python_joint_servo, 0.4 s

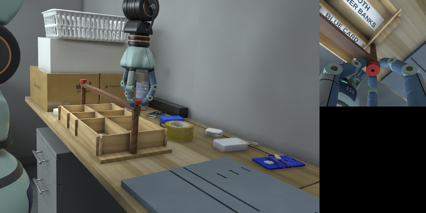R joints -11 3 124 -3 43 91, 340 69 169, 0 0 -100, 21 -98 0, 30, tips 0 -23 147, 20 11 147, -21 11 147. Torso joints 199. Base. Camera -61 -661 325, 54 82 -20, 84 -54 6
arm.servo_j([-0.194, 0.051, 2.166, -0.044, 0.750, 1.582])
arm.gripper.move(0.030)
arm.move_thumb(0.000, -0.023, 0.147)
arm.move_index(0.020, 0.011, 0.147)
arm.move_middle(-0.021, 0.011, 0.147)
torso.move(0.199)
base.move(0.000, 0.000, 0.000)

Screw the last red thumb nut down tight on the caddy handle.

arm.gripper.move(0.007)
arm.move_thumb(0.000, -0.012, 0.142)
arm.move_index(0.005, 0.003, 0.139)
arm.move_middle(-0.005, 0.003, 0.139)
